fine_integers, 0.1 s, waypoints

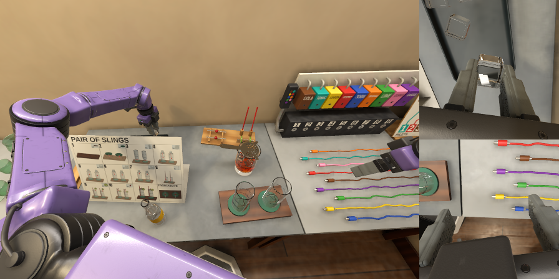R 504 -337 1118, 21 15 -97, 57 -82 0, 94. L 551 482 927, 0 1 -100, 100 1 0, 29. Base. Head 20 51. Camera 122 27 1536, 59 21 -78, 34 -94 0
50389,-33677,111847,-28972,-9118,-3848,9400,55115,48228,92667,-22049,-22366,-114,2930,0,0,0,3479,8886

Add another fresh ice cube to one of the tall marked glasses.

50344,-33739,111819,-28999,-9155,-3757,9400,55038,43309,99016,-25518,-18276,17,44,5,-2,0,3305,8881
